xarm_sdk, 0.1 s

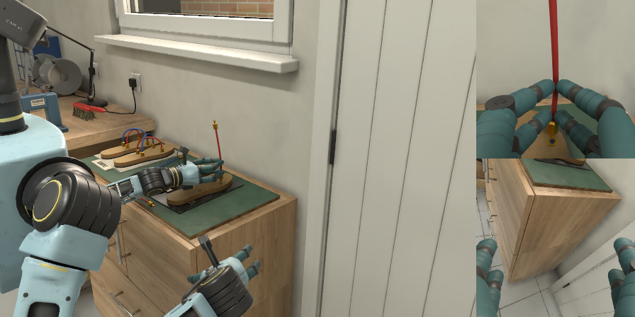R 339 -234 70, 55 68 -48, 83 -41 38, 112, tips 19 -66 131, 19 66 131, -19 66 131, -19 -66 131. L 640 151 98, 98 -18 -2, -18 -98 3, 0, tips 19 8 132, 19 -8 132, -19 -11 134, -19 6 133. Base. Camera -99 -772 599, 62 69 -37, 74 -67 -1
right.set_servo_cartesian([339.2, -234.4, 70.2, 141.5, -52.4, 96.1])
right.set_gripper_position(850)
right.move_thumb(18.6, -65.9, 131.1)
right.move_index(18.6, 65.7, 131.2)
right.move_middle(-18.6, 65.7, 131.2)
right.move_ring(-18.6, -65.7, 131.2)
left.set_servo_cartesian([640.0, 151.5, 98.3, 126.1, -88.2, 43.6])
left.set_gripper_position(2)
left.move_thumb(18.6, 8.1, 132.0)
left.move_index(18.6, -8.3, 132.4)
left.move_middle(-18.6, -11.3, 133.5)
left.move_ring(-18.6, 6.3, 133.2)
base.move(0.0, 0.0, 0.0)

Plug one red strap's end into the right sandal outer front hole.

right.set_servo_cartesian([339.3, -234.1, 70.2, 141.5, -52.4, 96.1])
left.set_servo_cartesian([639.9, 151.1, 89.6, 118.0, -87.8, 51.6])
left.move_thumb(18.6, -30.7, 100.2)
left.move_index(18.6, 42.9, 77.6)
left.move_middle(-18.6, 41.1, 77.7)
left.move_ring(-18.6, -43.5, 76.3)
base.move(0.0, 0.1, 0.0)
